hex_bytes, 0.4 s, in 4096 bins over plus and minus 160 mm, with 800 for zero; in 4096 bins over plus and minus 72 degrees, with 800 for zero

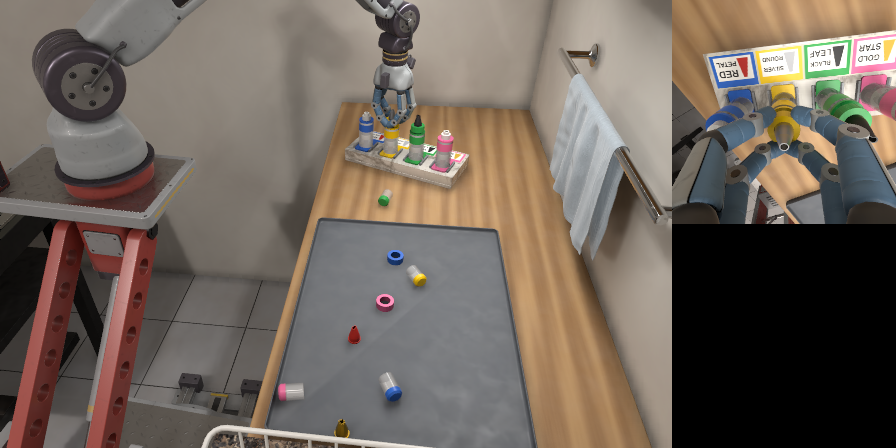R 132 607 1237, 0 100 1, 82 1 -57, 13, tips 19 -15 146, 18 15 146, -18 4 145, -18 -4 145. Base. Camera 739, -1 60 80, 100 1 0

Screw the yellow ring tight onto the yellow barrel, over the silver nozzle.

8137D08057FF7FDD95FFA800800800800800800800800800800800800800800800
